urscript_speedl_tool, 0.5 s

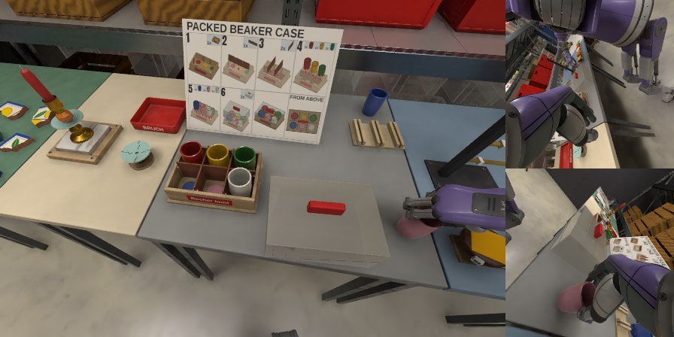R 355 412 178, 12 94 32, -94 0 35, 46, tips 16 15 124, 24 77 126, 6 77 125, -10 40 60. L -396 239 12, -9 92 37, -99 -5 -12, 13, tips 15 -33 124, 23 -60 125, 6 -61 125, -10 -40 66. Base. Head -10 54. Camera 498, 0 81 59, 100 0 0

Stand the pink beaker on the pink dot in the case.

speedl(in_tool([-0.046, 0.091, -0.160, -0.19, 0.00, -0.49]), a=5) # right
rq_move(172) # right
set_thumb([-0.002, 0.002, 0.000]) # right
set_index([0.000, 0.000, 0.000]) # right
set_middle([0.000, 0.000, 0.000]) # right
set_ring([0.000, 0.002, -0.003]) # right
speedl(in_tool([0.000, 0.000, 0.000, 0.00, 0.00, 0.00]), a=5) # left
rq_move(220) # left
set_thumb([0.000, 0.000, 0.000]) # left
set_index([0.000, 0.000, 0.000]) # left
set_middle([0.000, 0.000, 0.000]) # left
set_ring([0.000, 0.000, 0.000]) # left
set_base([0.000, 0.000, 0.000])
set_head([0.00, 0.00])
